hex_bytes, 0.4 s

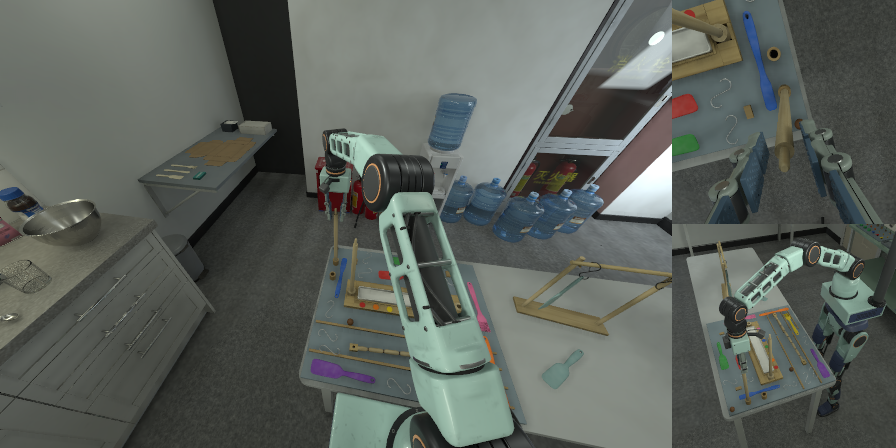R 0 542 646, 0 100 0, -98 0 18, 34. Base. Camera 1599, 0 67 74, 100 0 0

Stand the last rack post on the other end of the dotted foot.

8008048A5800800800C1C800800800
